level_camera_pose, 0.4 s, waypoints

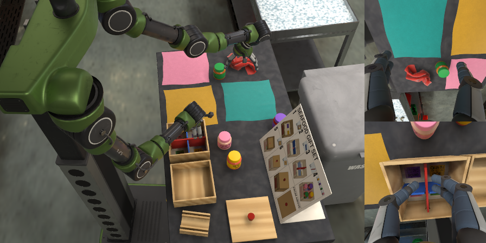R -29 1446 962, 6 100 -5, 13 -6 -99, 25, tips 0 -21 146, 12 20 147, -12 20 147. L 198 1356 1275, 0 100 0, -100 0 7, 126, tips 0 75 145, 12 -74 147, -12 -74 147. Base. Camera 1566, -5 81 58, 100 7 0
R493861490506600495513494401025t500500500i500500500m500500500 L550839569500600500400500507126t500500500i500500500m500500500 B500500500

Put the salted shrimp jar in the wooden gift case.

R524864491500600500542500409072t500476500i500524500m500524500
